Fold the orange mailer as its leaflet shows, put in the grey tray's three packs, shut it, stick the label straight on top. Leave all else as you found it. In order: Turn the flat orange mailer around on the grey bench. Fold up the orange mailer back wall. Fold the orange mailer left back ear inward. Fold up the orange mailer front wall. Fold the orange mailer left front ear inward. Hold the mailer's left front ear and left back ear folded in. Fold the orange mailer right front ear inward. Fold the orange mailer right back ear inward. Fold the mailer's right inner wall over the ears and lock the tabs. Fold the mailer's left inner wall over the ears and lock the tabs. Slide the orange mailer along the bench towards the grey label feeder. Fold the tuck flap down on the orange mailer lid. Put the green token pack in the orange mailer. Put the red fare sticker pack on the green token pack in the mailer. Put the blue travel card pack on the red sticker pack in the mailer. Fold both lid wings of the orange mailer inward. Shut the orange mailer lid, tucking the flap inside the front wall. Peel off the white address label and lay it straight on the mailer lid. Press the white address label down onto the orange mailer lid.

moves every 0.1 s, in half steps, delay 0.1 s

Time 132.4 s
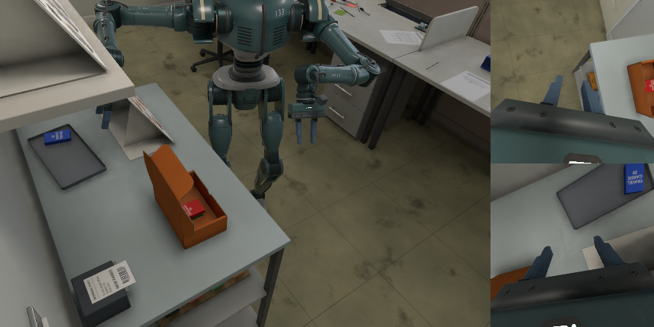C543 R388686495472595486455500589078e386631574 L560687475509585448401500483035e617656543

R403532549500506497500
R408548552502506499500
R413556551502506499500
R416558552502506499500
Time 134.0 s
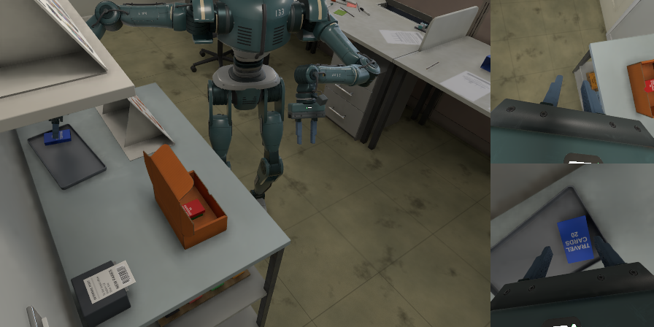C543 R327731529474596490465500594078e385633578 L560687475509585448401500483035e617656543

hold
hold
R504506502
R507516505500498500500
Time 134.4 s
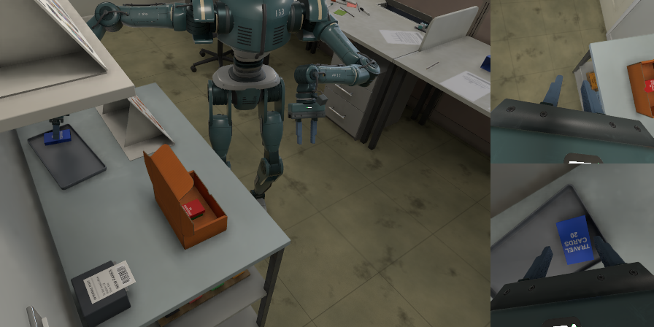C543 R327731529474596490465500594078e385634577 L560687475509585448401500483035e617656543

R507524505
R504526505500498500500
R501524502
R500522500
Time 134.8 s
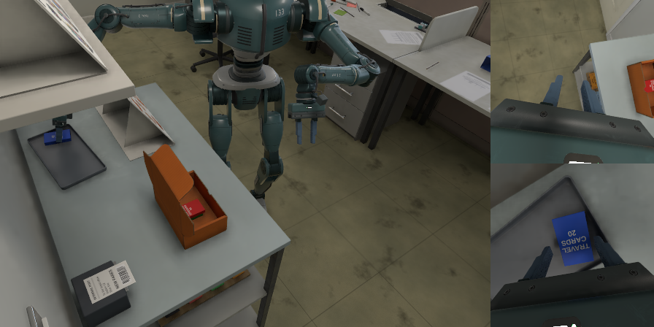C543 R328736530474596490464500593078e385635575 L560687475509585448401500483035e617656543

R500518500
R500514500
R500508500
hold
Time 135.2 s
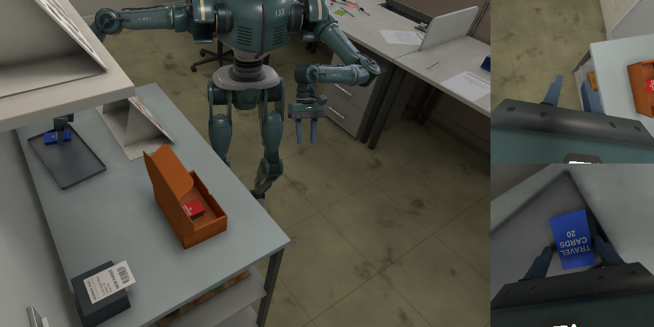C543 R328739531475596490464500593078e386636572 L560687475509585448401500483035e617656543

hold
R498500501500500500495
hold
R500500500
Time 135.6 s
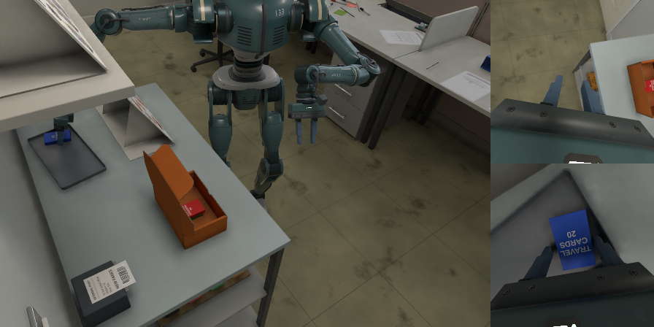C543 R328740530474596490464500593073e386636571 L560687475509585448401500483035e617656543

R502500499500500500495
hold
R500500500500500500495
hold
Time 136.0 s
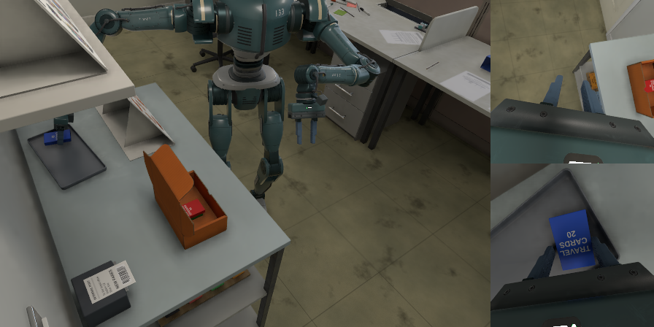C543 R328740530474596490464500593064e386636571 L560687475509585448401500483035e617656543

R500500500500500500495
hold
R500500500500500500495
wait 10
R501502502
hold
hold
R502484499
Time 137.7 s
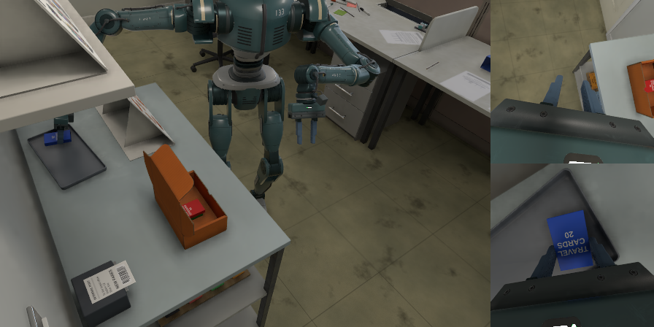C543 R328740530474596490464500593060e386636571 L560687475509585448401500483035e617656543

R505464496e496478529 Le500500500
R514442489
R526430478
R547428459
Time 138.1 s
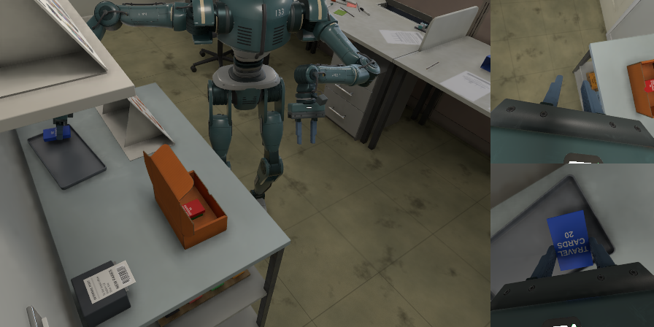C543 R331731529474596490464500593060e385633576 L560687475509585448401500483035e617656543

R562434446
R570440437
R573442435
R576444435
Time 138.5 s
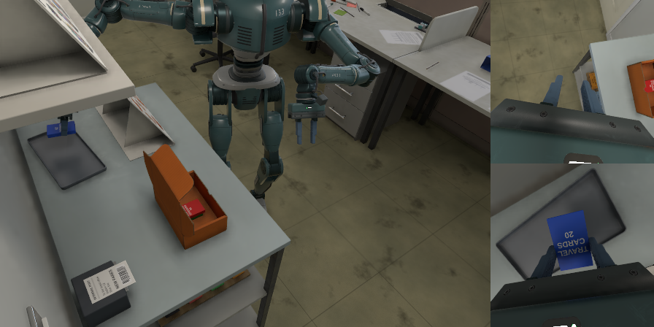C543 R343718518474596490464500593060e385628583 L560687475509585448401500483035e617656543

R577446434
R577446434
R577446433500498500500
R576446435498496501500
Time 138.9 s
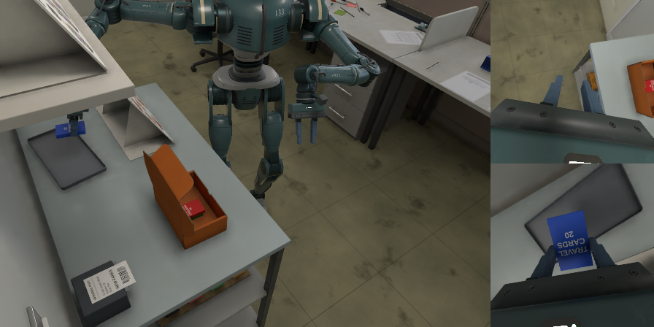C543 R359706504474596490464500593060e385628581 L560687475509585448401500483035e617656543

R576446435498492501500
R576446435498490504500
R576446435498490504500
R580448437500492503500
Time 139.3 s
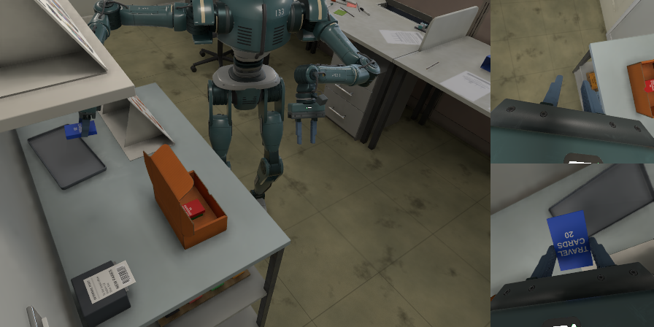C543 R375695491473595488459500591060e386630573 L560687475509585448401500483035e617656543

R584452441498492501500
R594464454497490503500
R604478469497490503500
R611492484498490504500
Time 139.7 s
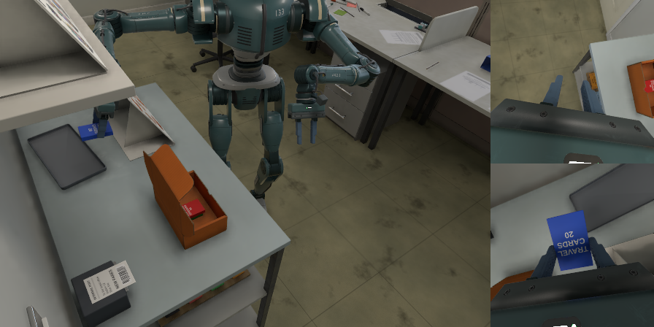C543 R397686480472595484452500588060e389635560 L560687475509585448401500483035e617656543

R612500491500492503500
R613504495500492503500e519508451
R614506497498492501500e524502447
R616504495
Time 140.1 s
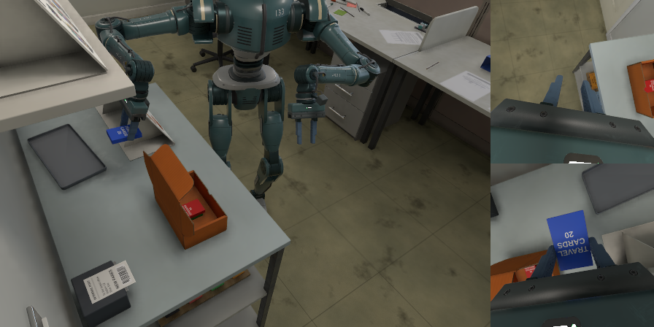C543 R417686478471594483448500585060e392637553 L560687475509585448401500483035e617656543

R616504495
R614506494
R610510489
R601522471
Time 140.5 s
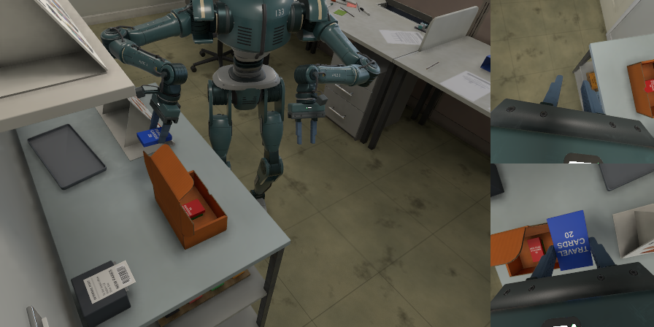C543 R441687477471594482447500585060e399639539 L560687475509585448401500483035e617656543

R587536451
R565550431e568518438
R546558418
R535560411
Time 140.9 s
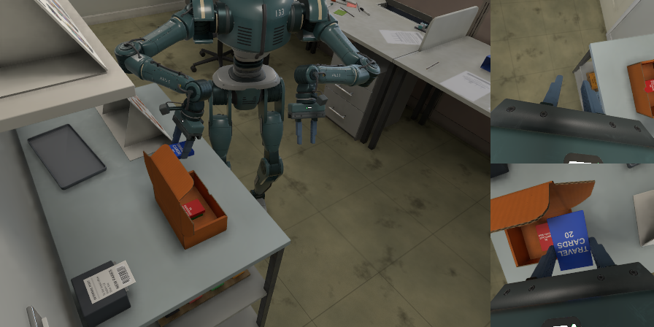C543 R459697464471594482447500585060e417645522 L560687475509585448401500483035e617656543

R533564411
R528570415
R523576424
R514582444
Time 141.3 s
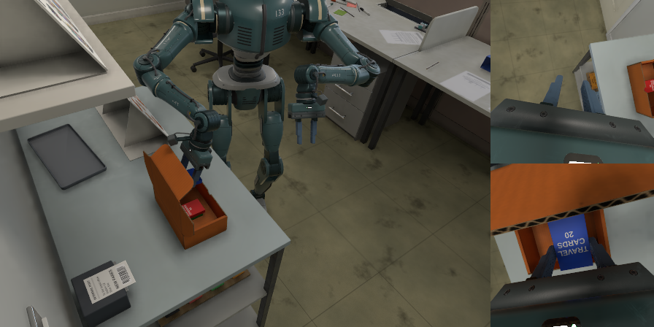C543 R465710449471594483447499585060e429649516 L560687475509585448401500483035e617656543

R503584463
R495576481
R491564489
R492552496
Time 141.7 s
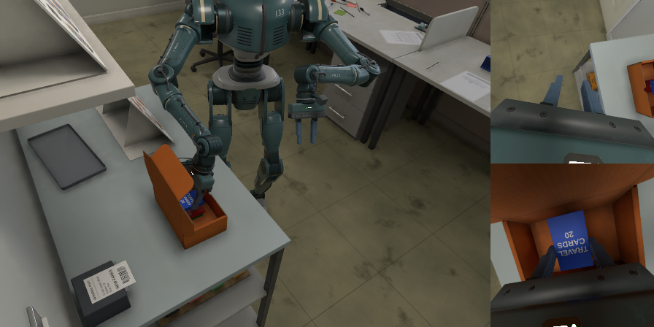C543 R466726442471594482447500585060e440657513 L560687475509585448401500483035e617656543

R493538498500500500519
R496520498
hold
hold
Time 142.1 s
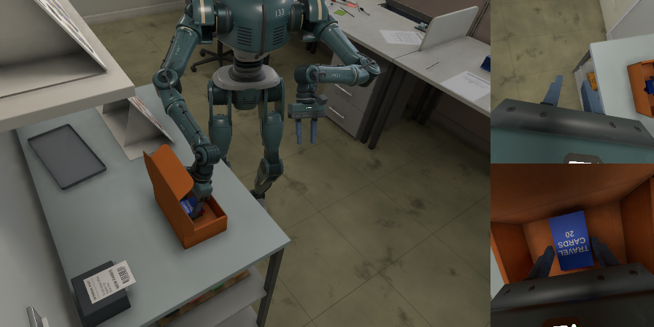C543 R465733442471594482447500585074e443660514 L560687475509585448401500483035e617656543

hold
hold
R501494502 L504496499500500500507
R503486503 L507490499
R505476503 L513484500
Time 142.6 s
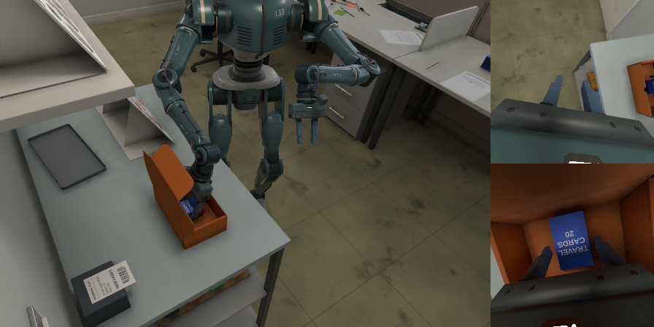C543 R465731442471594482447500585079e443660514 L561686475509585448401500483042e617656543

R505472503500500500495 L516480500500502500500
R508468504 L517478499502514499500
R509466505500498500500 L519476498502526499500
R508466506500486500495 L519476498502534499500
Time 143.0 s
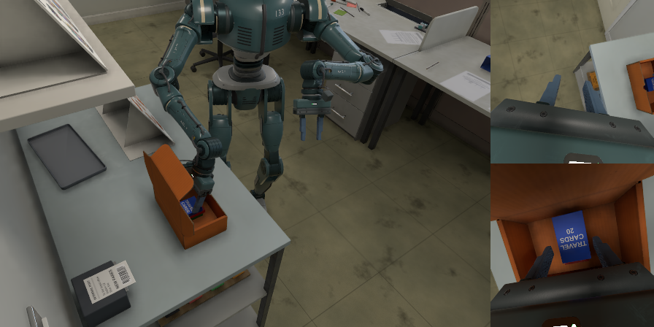C543 R467726443471594482447500585074e441658514 L563682475506585448401500490042e619654544

R506466508498472501500 L519476498502536499500
R506466511497464500495e458478509 L517476499503536497500
R506466511499462498500 L520476499503536497500
R507468512500462500495 L520476499502536499500
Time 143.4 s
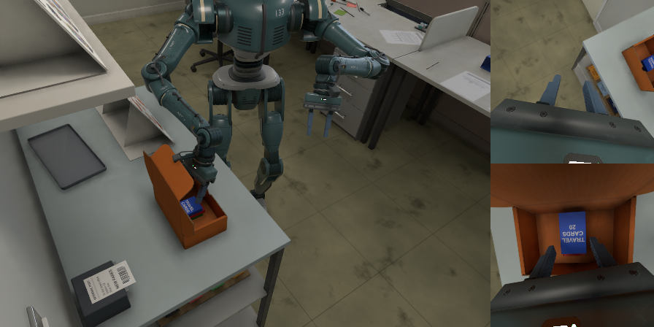C543 R468719444476594475431501572064e435655515 L567677474494586450401501515042e625651548

R510470512500462500500 L519476498502538499500
R509468514499462498495 L519476498503538497500
R506468513499462498500 L517476499503536497500
R506470516499462498495 L517478499502536496500
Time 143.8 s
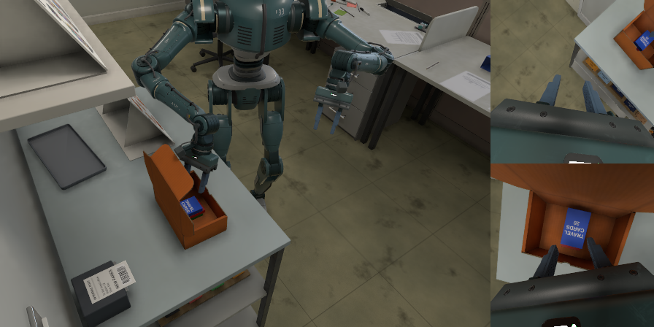C543 R470712447484594469414502551054e427651517 L571672474481587455409502541042e629648551

R507470518500462500500 L519476498500538497500
R507470518500462500495 L520476499502538499500
R508470516499462498500 L520476499503536497500
R508470516499462498500 L519476498503536497500
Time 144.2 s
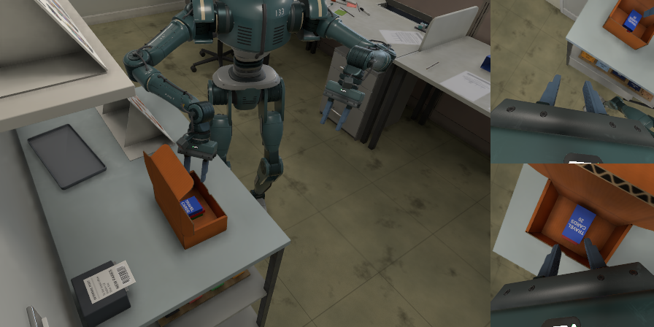C543 R471705451494593465403503525044e420649521 L575667474471588462423502564042e631646552

R508470516498462501500 L517476499503538497500
R510470515498462501500e477482513 L519476498502538499500
R511470514499462498500e479480512 L519478498502536499500e494478489
R510470512499462498497 L519478498503536497500
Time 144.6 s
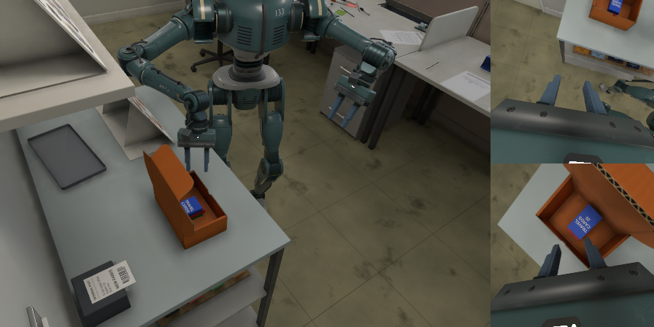C543 R473699454504593463400503497044e415646524 L579662473463589473443502582042e630643551

R512468511500462500500 L517476499502538496500
R515468509500462500500 L517476499502538496500
R514468507499462498500 L519476498503536497500
R514468507499462498500 L520476499502532499500
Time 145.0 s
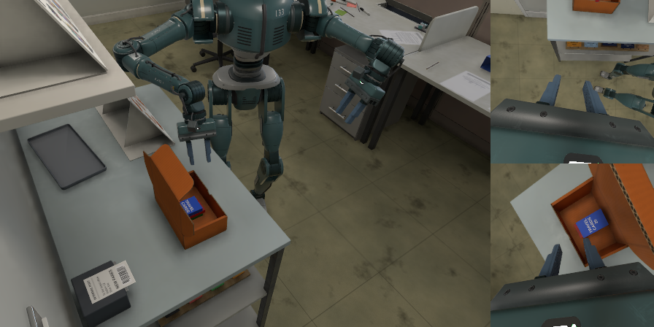C543 R476692456514592465405503470041e412643526 L583657473460590485466501594042e627638547

R514468504499460498500 L517476499502528499500
R517468502500460500500 L517480499502518499500
R517470499498462501500 L516482497
R518468500497462500500 L513486497
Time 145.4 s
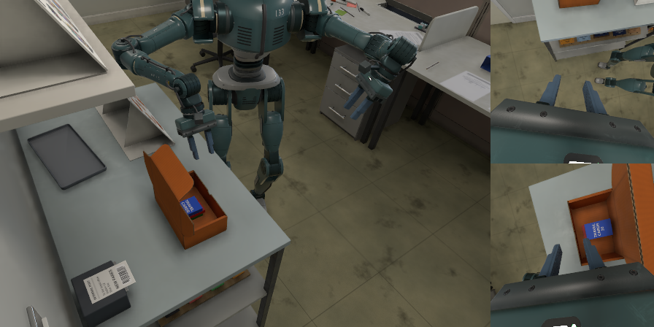C543 R478686457525592470417504444041e411641527 L587653473458590493483500599042e623634544

R517468502499462498500 L510488500
R516468500500462500500 L506494501
R517470499498462501500
R518470500497462500500
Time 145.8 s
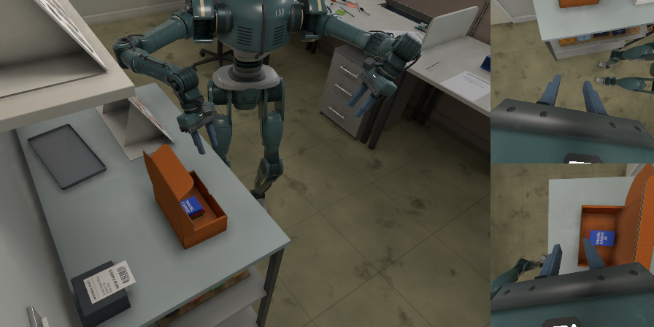C543 R482679457532592476435503424041e413640525 L588651473458591493483500598042e623632544

R517468499499462498500e514488489
R516468500499462498500e517486486
R517468499497460500500e522484482
R517470499498460501500 L500500500
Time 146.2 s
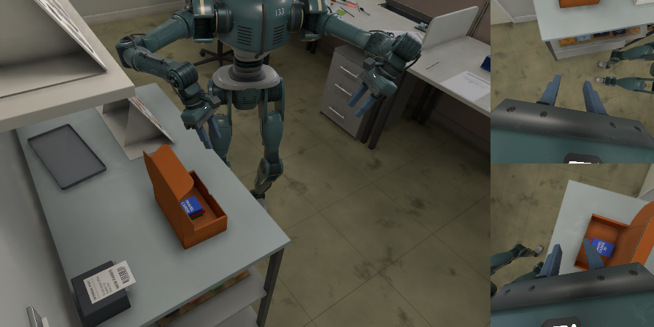C543 R486672457539591485459503409041e416638522 L589651473458591493482500598042e623632544

R518470500500462500500
R517468502499462498500
R516468500497462500500
R517468499497462500500
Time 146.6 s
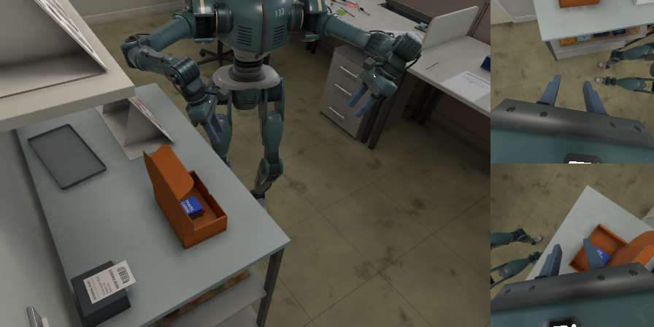C543 R489666457542591495486502401041e421635518 L589651473458591493482500598042e623632544

R517470499498462501500
R517468502500466500500
R517468502500470500500
R516468500499482498500
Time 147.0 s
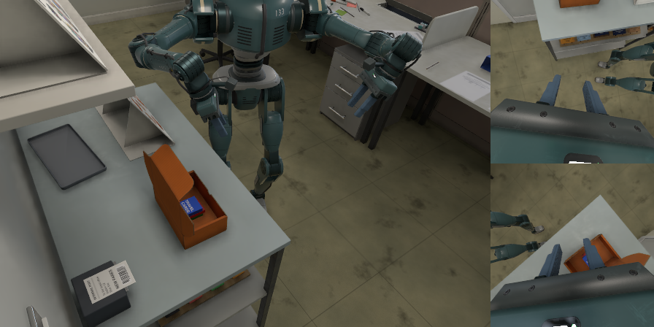C543 R493658457542591507514501401041e430631513 L589651473458591493482500598042e623632544

R517468499
R516472500
R513476500
R510480500
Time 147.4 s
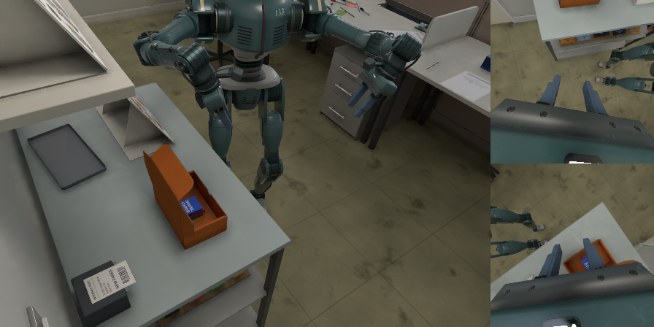C543 R496653457542590507517500402041e433629512 L588651473458591493482500598042e623632544

R508484501
R506490501
hold
hold
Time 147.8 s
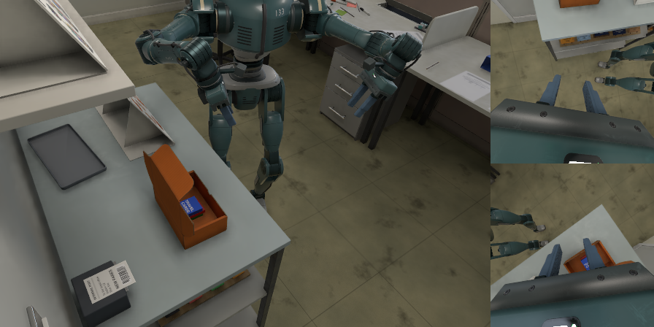C543 R498650457542590507517500402041e435627511 L589651473458591493482500598042e623632544

hold
B501501499
B502503495
B504506489
B506510483
B509514477
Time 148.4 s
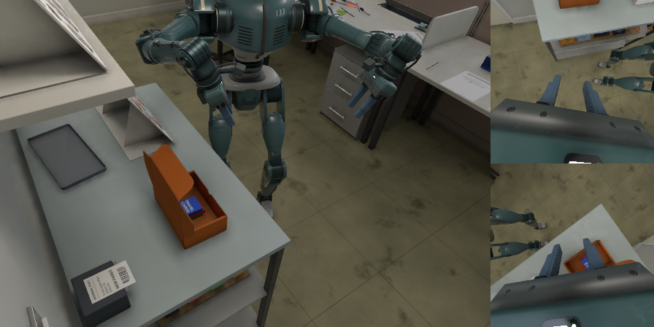C543 R497650457542590507516500401041e435627512 L588651471458591493484500599042e624632542

B511517471
B513519465
B515522460
B517525456
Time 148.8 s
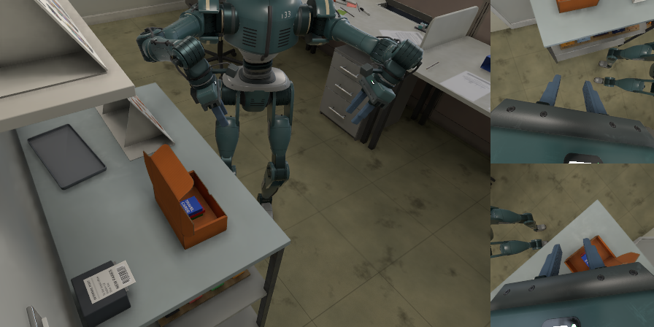C543 R492650456543590503508500400041e435627516 L584651463458591497492500600042e625632530

B519528452
B520530447
B522532443
B524534440
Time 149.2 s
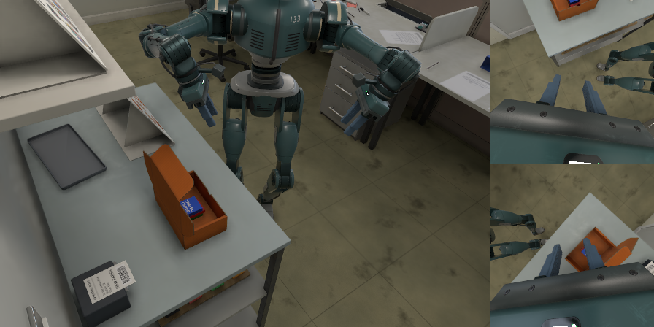C543 R484650455543590497494500400041e435627522 L576651449458591503506500600042e626632510

B525535437
B526536434
B527538432
B527539431
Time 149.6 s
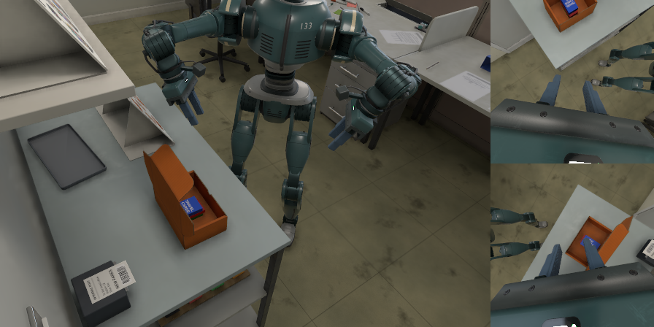C543 R473650455541590490476500403041e437627530 L562651433459591510524500597042e623632484

B527539430
B528539430
B528539430
B528539430
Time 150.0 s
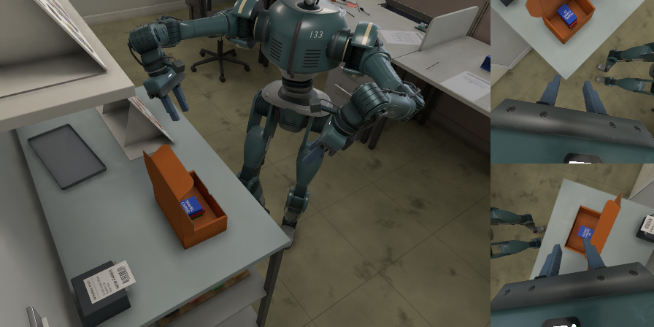C543 R459650459538590480455500411041e443627541 L542651417462591519545500589042e610632449

B527538431
B527537433
B525536436
B524535438
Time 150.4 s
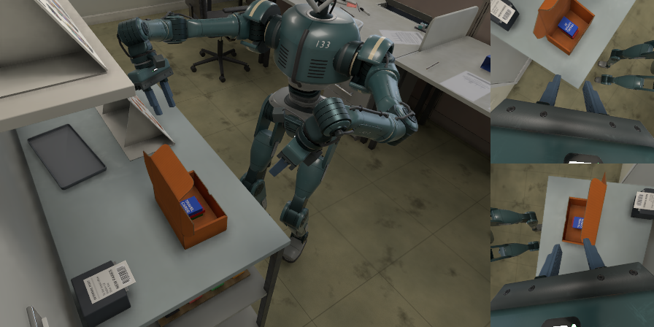C543 R450650463534590474440500420041e447627546 L523651408466591526560500580042e599632431

B523533441
B522531444
B520529449
B518526453
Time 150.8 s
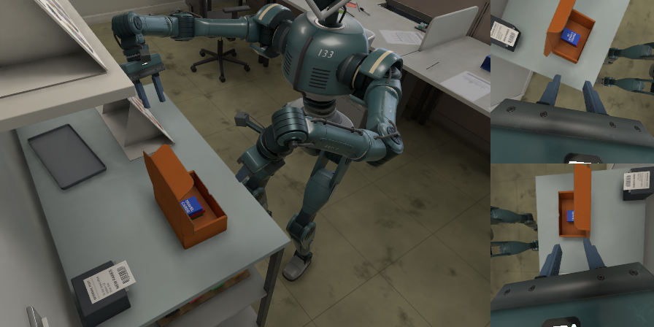C543 R441650470529590469427500432041e453627552 L504651402471591531573500568042e583632412

B516524458
B514521463
B512518468
B510515473
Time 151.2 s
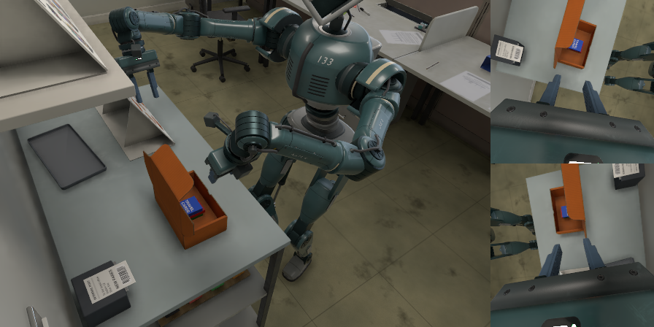C543 R436650475525590465419500442041e458627555 L490651400475591535581500559042e569632400

B508512479
B505509485
L500500500 B503505491
hold
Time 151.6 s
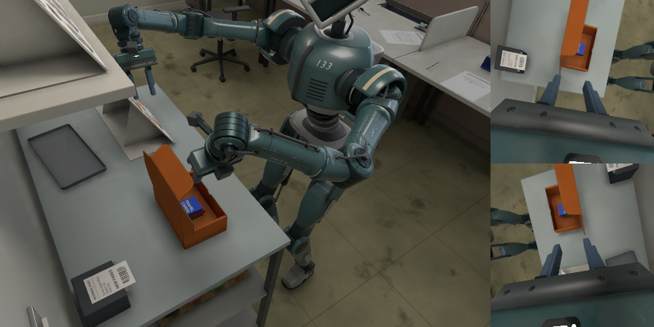C543 R433650478523590464415500447041e460627557 L482651400478591536585500553042e560632394

hold
hold
hold
hold
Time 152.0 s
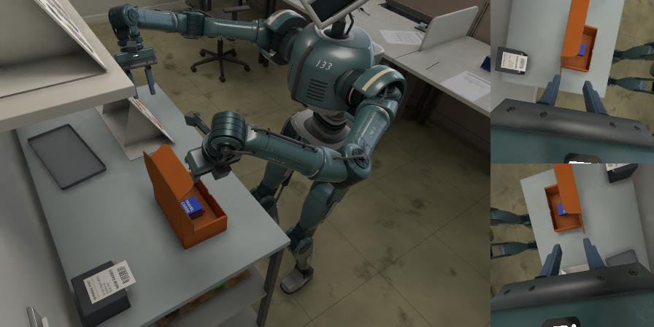C543 R433650479522590464415500447041e460627557 L481651400478591536585500553042e560632394

R500504500 L500504500
R500516500e500516500 L500516500e500516500
R500530500e500532500 L500530500e500530500
R500544500e501542502 L500544500e502542499
R500552500e499546503 L500552500e503548497
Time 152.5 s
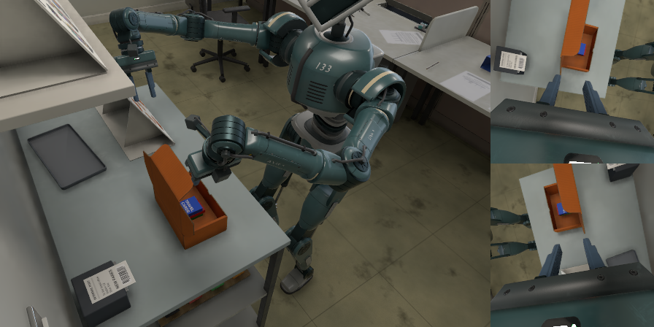C543 R433654479522590464415500447041e460631557 L481654400478591536585500553042e560635394

R500544500e501540502 L500544500e502542499
R500540500e500540500 L500538500e500540500
R500540500e501542497 L500540500e500542500
R500546500e500546500 L500546500e500546500
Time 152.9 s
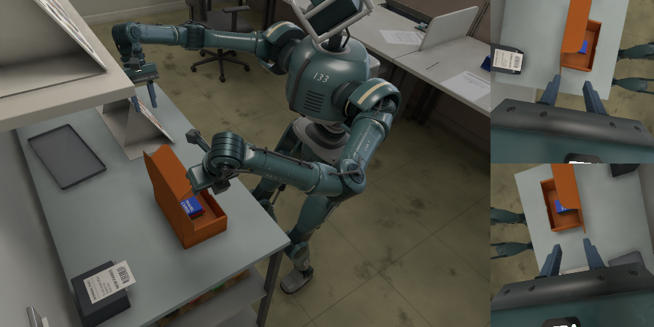C543 R433663478522590464415500447041e460639557 L481663400478591536585500553042e561644394

R500544500e500544500 L499544498e500544500
R500542500e500544500 L500542500e500544500
R500540500e500540500 L500540500e500540500
R500538500e500538500 L500538500e500538500
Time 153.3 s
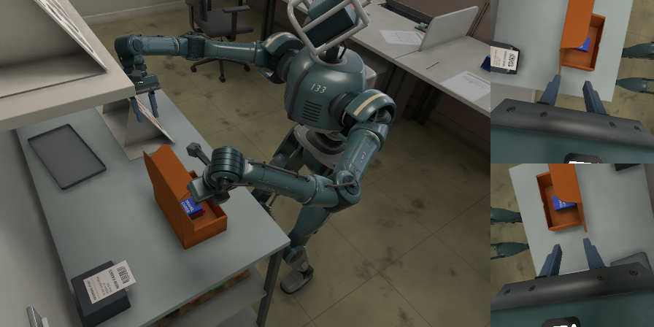C543 R433672478522590464415500447041e460649557 L481673400478591536585500553042e561653394

R500538500e500538500 L500538500e500538500
R500536500e500538500 L500536500e500538500
R500534500e500534500 L500534500e500534500
R500530500e500530500 L500530500e499530498
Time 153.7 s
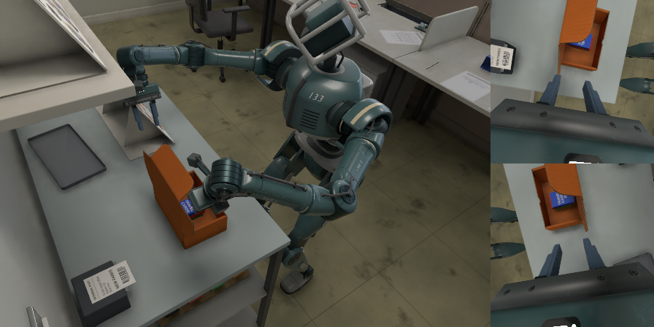C543 R433680478522590464415500447041e460657557 L481681400478591536585500553042e561661394

R500522500e501526497 L500522500e498524501
Le496512501
hold
hold
